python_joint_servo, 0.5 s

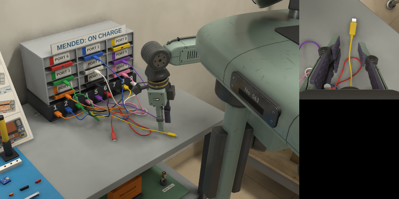R joints 44 99 -79 136 104 -99 -145, 526 106 48, 1 -14 -99, -85 53 -9, 34. Torso joints 616. Base. Camera -392 490 737, 80 -29 -52, -33 -94 2
arm.servo_j([0.765, 1.737, -1.387, 2.367, 1.810, -1.723, -2.531])
arm.gripper.move(0.034)
torso.move(0.616)
base.move(0.000, 0.000, 0.000)

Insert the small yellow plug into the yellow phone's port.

arm.servo_j([0.789, 1.723, -1.392, 2.316, 1.896, -1.746, -2.601])
